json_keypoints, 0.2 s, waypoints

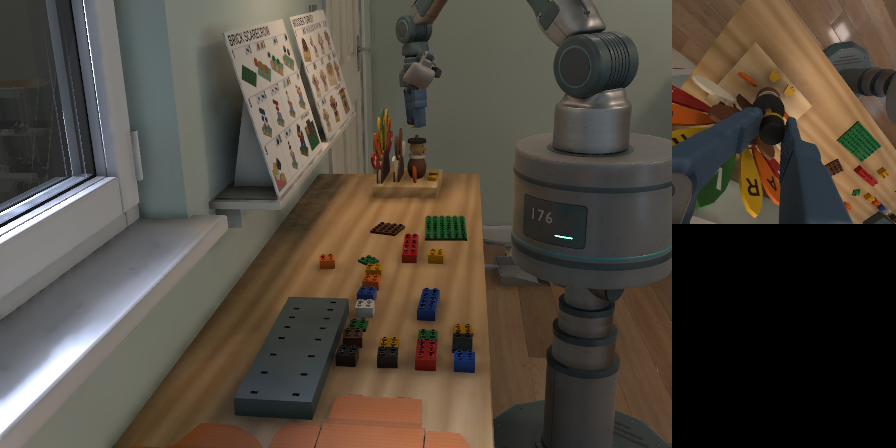R -68 -568 193, 5 12 -99, 41 90 13, 28. Base. Camera 1433 775 569, -63 -71 -31, -74 67 -4
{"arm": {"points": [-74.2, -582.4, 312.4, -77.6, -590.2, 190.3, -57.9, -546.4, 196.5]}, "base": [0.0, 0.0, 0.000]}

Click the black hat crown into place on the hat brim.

{"arm": {"points": [-77.9, -585.8, 301.0, -80.3, -590.5, 179.5, -64.1, -554.6, 184.3]}, "base": [0.1, 0.1, 0.000]}
